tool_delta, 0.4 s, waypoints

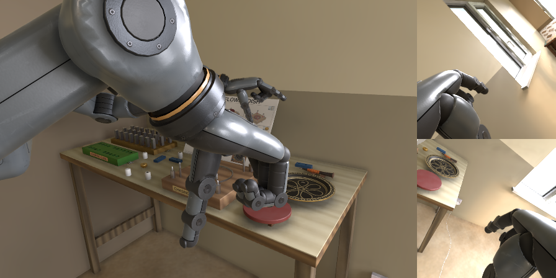R 25 173 267, 0 100 0, 86 0 51, 71, tips 17 -13 122, 29 105 124, 6 44 75, -13 40 67. L 166 163 823, 61 79 0, -79 60 11, 71, tips 17 13 122, 29 -105 124, 6 -44 75, -13 -40 67. Base. Camera 469, -1 29 96, 100 4 0

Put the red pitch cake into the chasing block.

R500500500500500500501t500500500i500500500m500500500r500500500 L495602556455526439499t500500500i500500500m500500500r500500500 B500500500
